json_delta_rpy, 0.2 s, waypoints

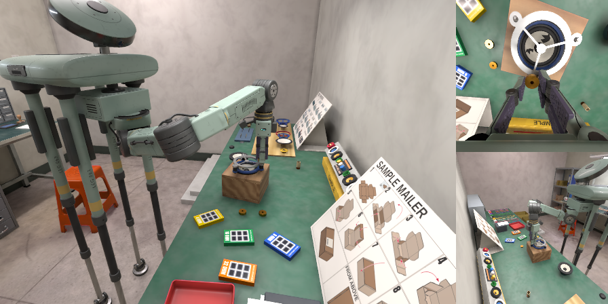R 647 219 163, 1 0 -100, -40 92 0, 24. Base. Camera 947 -542 533, -47 79 -40, 87 50 -2

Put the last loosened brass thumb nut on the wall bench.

{"arm": {"position": {"x": -1.0, "y": -0.2, "z": 0.0}, "rotation": {"roll": 0.0, "pitch": 0.5, "yaw": 26.5}, "grip": 0.16}}
